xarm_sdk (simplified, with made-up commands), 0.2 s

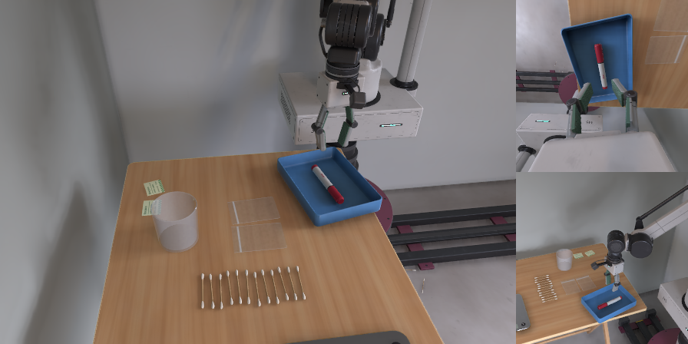R 432 -175 127, 0 0 -100, 20 -98 0, 39. Camera 1164 -437 613, -79 11 -60, 13 99 1
arm.set_servo_cartesian([431.8, -175.4, 127.0, 179.9, 0.1, 11.8])
arm.set_gripper_position(266)

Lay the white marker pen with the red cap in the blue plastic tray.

finish()
